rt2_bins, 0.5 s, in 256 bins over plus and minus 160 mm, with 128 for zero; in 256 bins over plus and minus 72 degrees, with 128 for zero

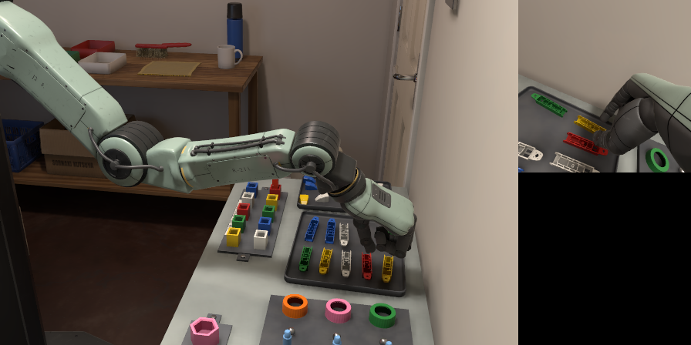R 806 214 69, -8 27 -96, 96 30 0, 8, tips 19 37 149, 21 76 150, 8 52 89, -13 49 80. Base. Camera 1020 -648 617, -43 80 -42, 88 48 1

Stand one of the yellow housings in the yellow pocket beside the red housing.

0 140 121 116 134 131 123 237 128 128 128 128 128 128 128 128 128 128 128 128 128 128 128
